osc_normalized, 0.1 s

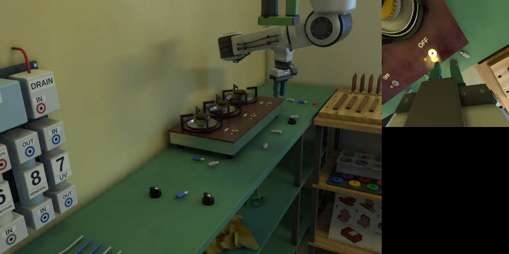R 612 -402 130, 10 -5 -99, -46 -89 0, 25. Base. Camera 54 1236 658, 50 -79 -37, -86 -52 -6

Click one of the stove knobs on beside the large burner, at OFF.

[-0.091, 0.016, -0.070, -0.015, -0.019, -0.170, 0.46, 0.000, 0.000, 0.000]
